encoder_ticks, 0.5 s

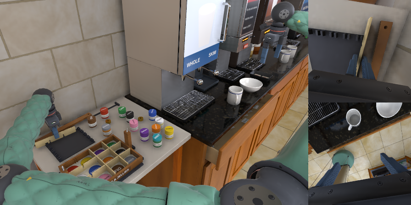R joints 148 89 -120 123 -74 112 -143, 508 -539 329, 0 0 -100, 0 -100 0, 110. L joints 84 46 -88 70 87 -87 -62, 948 438 33, 0 0 -100, 100 8 0, 14. Torso joints 682. Base. Camera 6 503 717, 70 -48 -53, -58 -82 -2
3731,3058,678,3443,1210,3323,418,110,3008,2575,1049,2847,3038,1064,1348,14,682,0,0,2048

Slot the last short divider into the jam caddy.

3731,3058,679,3443,1210,3323,418,110,3017,2580,1055,2856,3041,1051,1350,0,682,0,0,2048
